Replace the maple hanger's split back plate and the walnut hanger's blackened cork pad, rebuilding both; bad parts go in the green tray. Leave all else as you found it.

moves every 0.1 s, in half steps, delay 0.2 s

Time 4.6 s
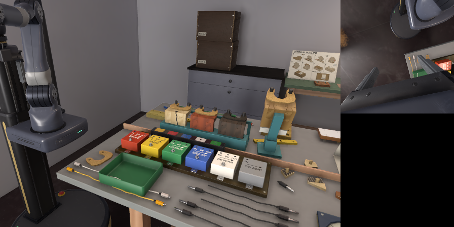C523 R359558448500600499546501589110e348499532

B506539463
B504534468
B503531471
B503526476
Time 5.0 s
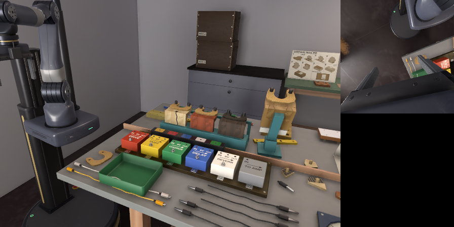C523 R360558460499600499556501583110e359499545

B503523479
B503519482
B502514486
B501510490
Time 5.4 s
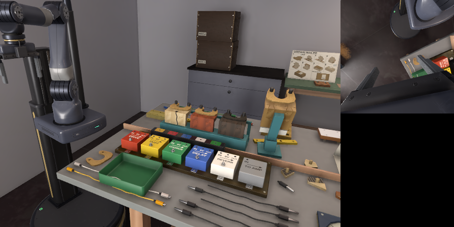C523 R362558467499600499561501579110e366499551

B500506495
hold
hold
hold
